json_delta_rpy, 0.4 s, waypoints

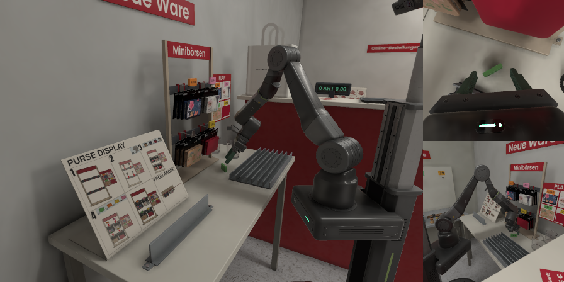R 425 -409 58, 55 2 -84, -8 -99 -7, 76. Base. Camera 534 813 524, -2 -96 -29, -100 2 1

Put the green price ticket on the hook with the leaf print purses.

{"arm": {"position": {"x": -16.2, "y": -7.4, "z": -6.8}, "rotation": {"roll": -4.3, "pitch": -5.7, "yaw": 24.3}}}
